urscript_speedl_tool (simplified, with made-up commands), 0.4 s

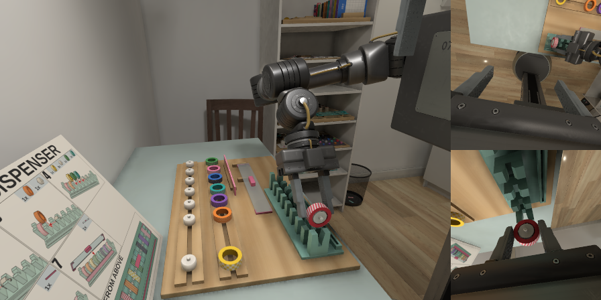R 163 286 389, 8 82 -57, 99 0 14, 43. L 226 -2 262, 0 100 0, -6 0 100, 110. Camera 389, -1 37 93, 100 4 0

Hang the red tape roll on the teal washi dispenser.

right: speedl(in_tool([0.005, -0.001, -0.004, 0.00, 0.03, 0.01]), a=5)
right: rq_move(185)
left: speedl(in_tool([0.000, 0.000, 0.000, 0.00, 0.00, 0.00]), a=5)
left: rq_move(0)
